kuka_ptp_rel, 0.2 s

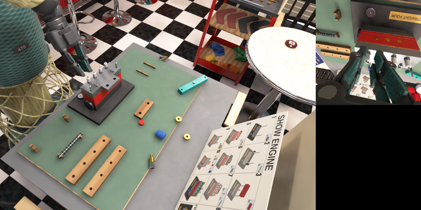R joints 144 16 63 138 92 63 -58, 491 44 185, 52 -5 -85, 11 99 1, 18. Torso joints 559. Base. Camera 970 -282 724, -27 54 -80, 82 56 10

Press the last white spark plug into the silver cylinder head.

PTP_REL {A1 -4.35, A2 4.88, A3 2.03, A4 -5.87, A5 14.25, A6 0.33, A7 -17.40}
GRIP(0.0)
